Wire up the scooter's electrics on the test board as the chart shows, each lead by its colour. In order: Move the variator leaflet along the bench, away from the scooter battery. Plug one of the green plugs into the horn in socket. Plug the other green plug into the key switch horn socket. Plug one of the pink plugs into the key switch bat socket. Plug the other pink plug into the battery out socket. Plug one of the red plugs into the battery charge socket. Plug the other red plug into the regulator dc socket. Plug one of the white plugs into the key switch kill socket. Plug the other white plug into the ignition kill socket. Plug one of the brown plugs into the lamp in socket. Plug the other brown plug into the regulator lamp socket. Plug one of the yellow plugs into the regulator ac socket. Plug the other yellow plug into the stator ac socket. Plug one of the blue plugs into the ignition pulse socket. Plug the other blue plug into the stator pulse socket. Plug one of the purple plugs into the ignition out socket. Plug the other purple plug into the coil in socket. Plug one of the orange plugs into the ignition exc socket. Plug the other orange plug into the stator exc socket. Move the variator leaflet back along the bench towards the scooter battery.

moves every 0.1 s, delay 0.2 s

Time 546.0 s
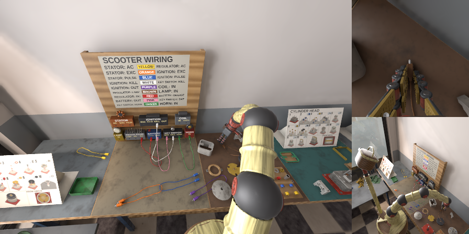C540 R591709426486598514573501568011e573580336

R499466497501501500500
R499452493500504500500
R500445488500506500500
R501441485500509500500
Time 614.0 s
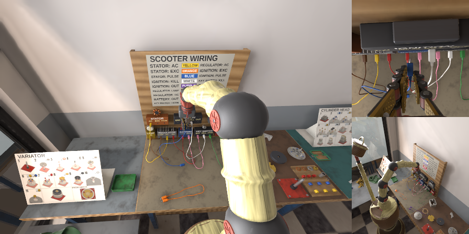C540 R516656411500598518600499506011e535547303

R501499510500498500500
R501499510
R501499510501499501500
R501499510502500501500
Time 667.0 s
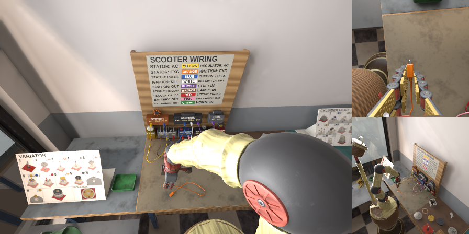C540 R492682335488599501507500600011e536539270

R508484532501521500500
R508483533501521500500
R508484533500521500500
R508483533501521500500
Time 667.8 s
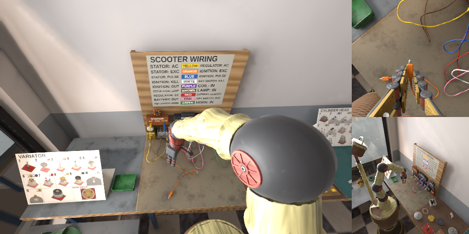C540 R498670362490599508561500579011e535539278

R508484532501521500500
R508483533501521500500
R508483532501520500500
R508483532501520500500
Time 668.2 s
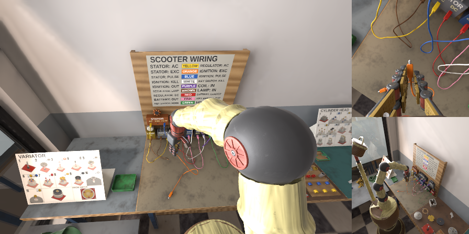C540 R500665373492599510579500561011e535540283

R509483532501521500500
R508483532500521500500
R508484533500520500500
R507486533501519499500
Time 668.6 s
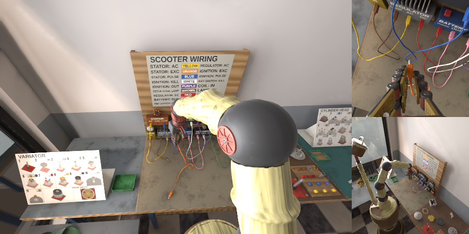C540 R503658386496599512593500536011e534541290

R507490531501517499500
R505495530501512500500
R503501528501508500500
R501506525501504500500
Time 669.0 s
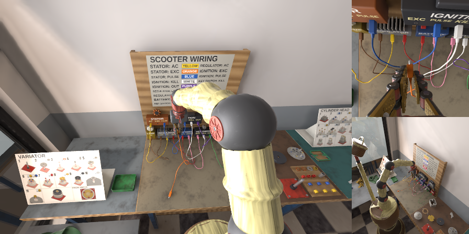C540 R505654399500599513599499511011e532544299

R500507522
R501506515
R501503509
R501500503
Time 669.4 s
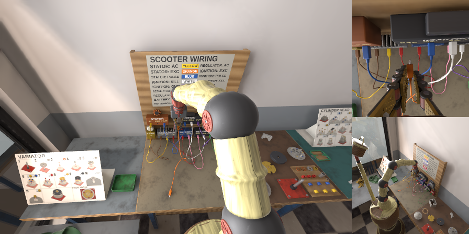C541 R505657409500599513600499506011e530548306

hold
hold
hold
R501499504
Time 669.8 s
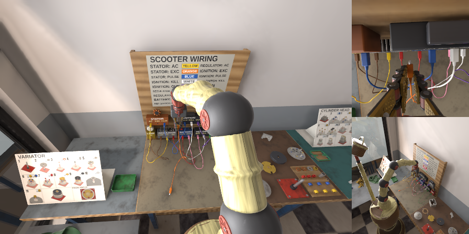C541 R505657411500599514600499506011e530549307

R501499508500499500500
R501499511
R501499511500499500500
R501499510
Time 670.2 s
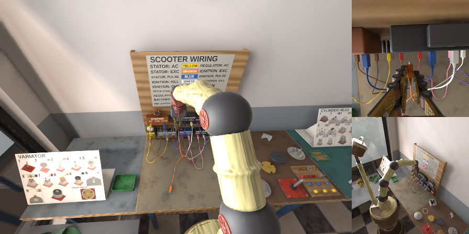C540 R505657413500599514600499507011e530550310

R501498510501499501500
R501499512502500501500
R500499517503500501500
R500500521504500500500
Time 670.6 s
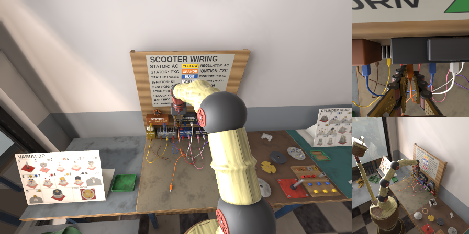C540 R505657417500599513600499508011e530552313

R500500523505500500500
R500500520
R500500518
R500499509503500501500
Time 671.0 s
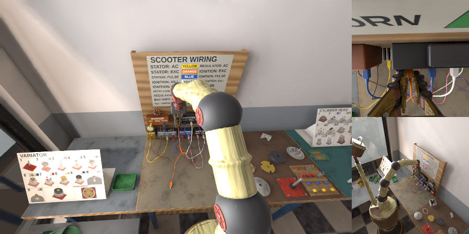C540 R504657422500599513600499508011e529554320

R501499500502500501500
R501499498
R501499498502501500500
hold
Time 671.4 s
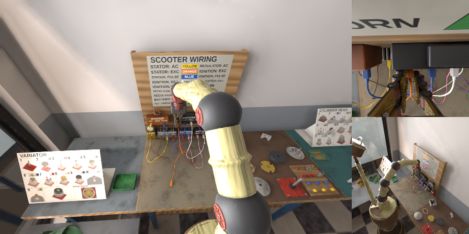C540 R505657419499599513600500508011e529552316

hold
R501499499501500500500
R501499499501500500512
hold
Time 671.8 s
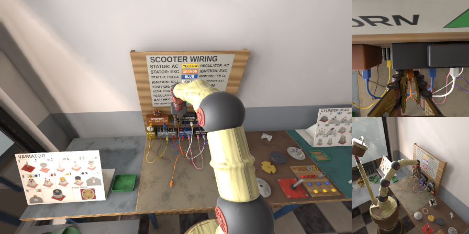C540 R505657418500599513600499508011e529552314

hold
hold
R501498498
hold
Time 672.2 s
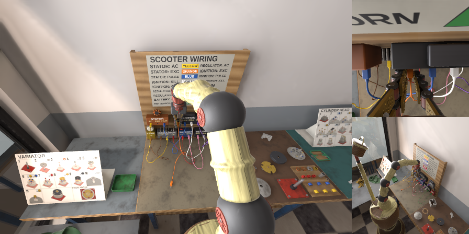C541 R505658418500599514600499508024e529552313

R502496497
R502494496
R502489492
R501483484
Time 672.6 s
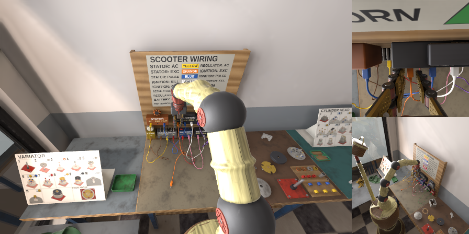C541 R505657417500599514600499508023e530551312

R501479476500499500500
R502479469500497500500
R502484468500493500500
R501491470499488500500
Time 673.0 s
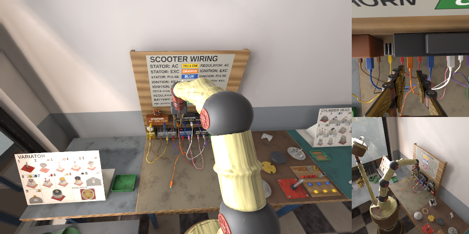C541 R505651410499599514600499509023e531546303

R500499475499484500500
R499505479499482500500
R498509481500480500500
R498509481500479500500
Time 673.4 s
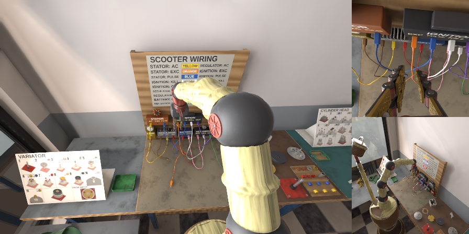C540 R505649399497599514596499529023e533542295

R499508481500479500500
R499507481500479501500
R498508481500479501500
R498509481500479500500
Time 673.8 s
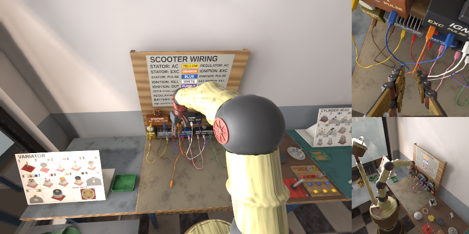C540 R504653393494599513585499552023e534541291

R498510481500480500500
R499509481500480500500
R499508481500479501500
R499508481500479501500
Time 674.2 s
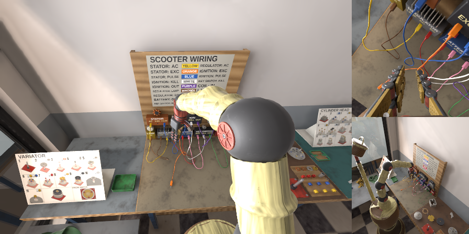C540 R503657385490599511567499574023e535541288

R499509482500479501500
R498509482500479500500
R498509481499479500500
R498508481500479500500
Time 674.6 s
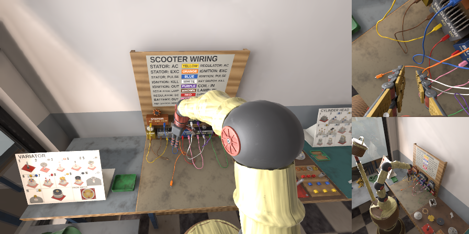C540 R502661378487599507542499591023e535540286

R499508481500480501500
R499508482500479501500
R499509484500479500500
R498509485500479500500
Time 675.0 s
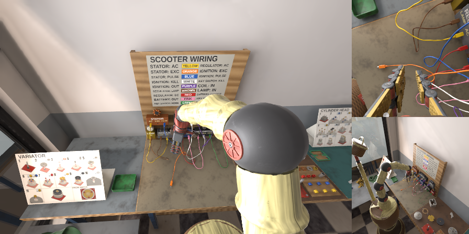C540 R501665371485599503515499599023e536540284

R498509487500480500500
R498508488499480501500
R499509488499479501500
R499509489500479501500
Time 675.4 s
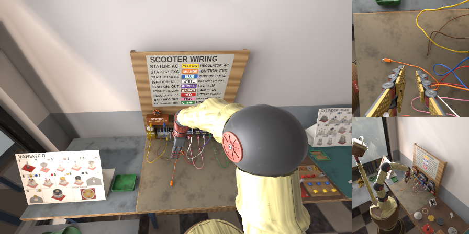C540 R499669366485599499486499599023e535541285

R498509488500479500500
R498508488500479500500
R498509488500479500500
R499509489500480501500
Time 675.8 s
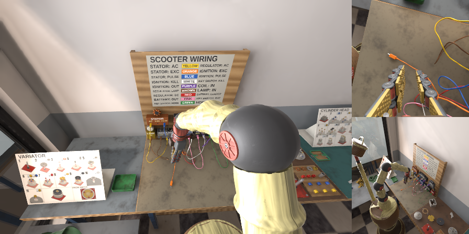C540 R498674361486599494458499591023e534542286

R499509489500480501500
R499508489500479501500
R498509488499479500500
R498509488499479500500
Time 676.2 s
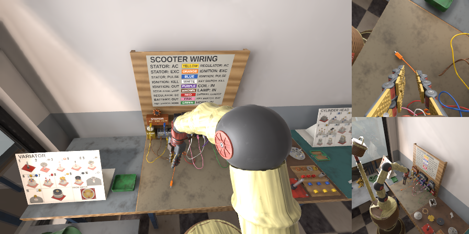C540 R497678357487599490434499575023e533543288

R498509489500479500500
R498508489500479501500
R498508488500480501500
R499508488500480500500
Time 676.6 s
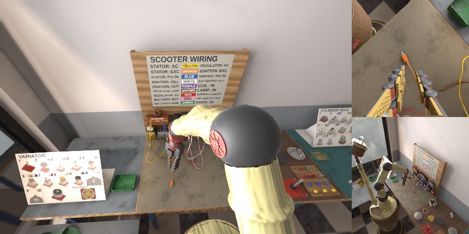C540 R496682353491599486415500553023e531545289

R499508489500480500500
R499507491500482500500
R499506493500486501500
R500503495500490501500
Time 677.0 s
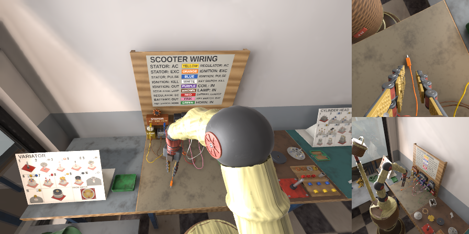C540 R495686349495599484404500527023e529546290

R501501496500494500500
hold
hold
hold
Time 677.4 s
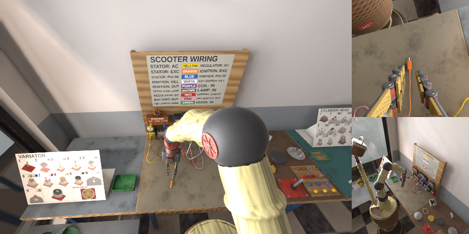C540 R495688347497599483401500514023e528546291

R501506500500501501500
R502515500500502500500
R503527499500503500500
R503534499500503500500
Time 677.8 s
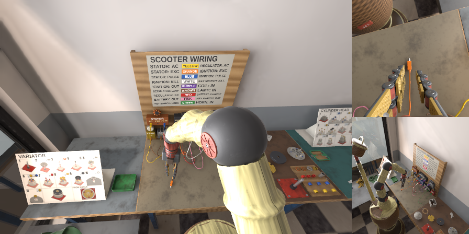C540 R495690347497599483401499516023e527547293

R503536499500503500500
R502533499
R501526499
R501519499
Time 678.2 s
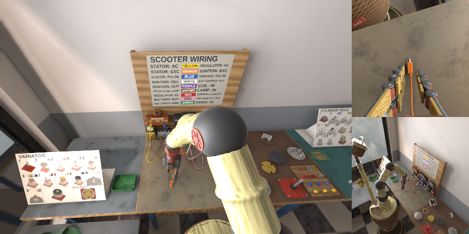C540 R495705347497598483402500519023e524554301

R501511499
R501506500
R501504499501500501477
R501504499500500501500
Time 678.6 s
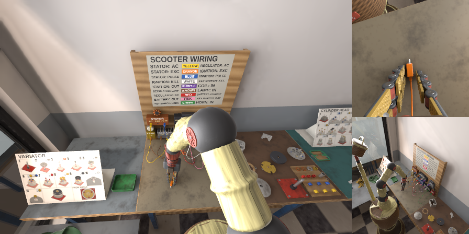C540 R495710347497599483402500519023e522556304

hold
hold
hold
hold
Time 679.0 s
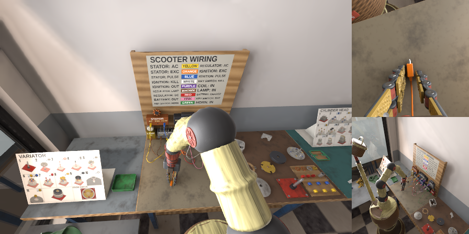C540 R495710348497599484402501520019e522556305

R498503500
hold
hold
hold
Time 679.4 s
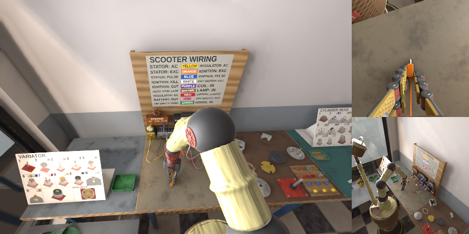C540 R495710348497599484402501520012e521557305

hold
hold
R498499500
R498494500
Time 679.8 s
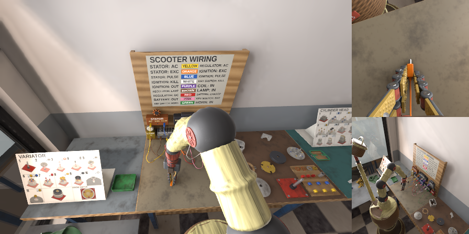C540 R495710348497599484402501520011e521557305

R499482499
R502468498
R502456499500502500500
R501454500500504500500
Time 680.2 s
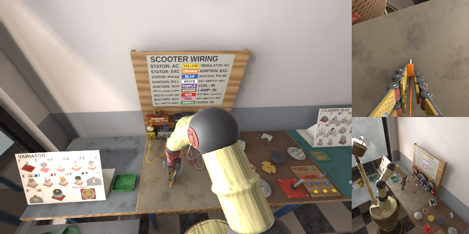C540 R495702347496599484402499519011e525553300

R499459503499508500500
R497468505499511500500
R496478508499516500500
R495485508499519500500
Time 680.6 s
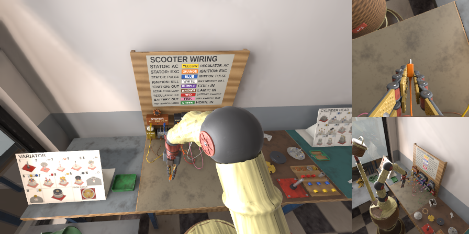C540 R494689348494599484404499529011e528547292

R495489508500521500500
R495489508500521500500
R495489508500521500500
R495489508500520500500
